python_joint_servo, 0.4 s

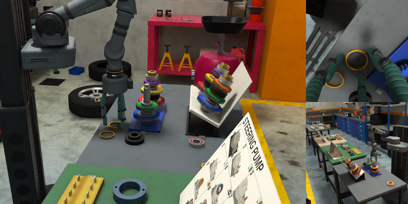R joints 78 -73 56 142 5 -20 26, 313 -176 -15, 0 0 -100, 45 89 0, 72. Torso joints 823. Base. Camera 216 -1430 583, 18 91 -38, 98 -19 2
arm.servo_j([1.369, -1.271, 0.969, 2.470, 0.087, -0.344, 0.457])
arm.gripper.move(0.072)
torso.move(0.823)
base.move(0.000, 0.000, 0.000)

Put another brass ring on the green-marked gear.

arm.servo_j([1.449, -1.364, 1.003, 2.406, 0.077, -0.310, 0.464])
arm.gripper.move(0.052)
torso.move(0.822)
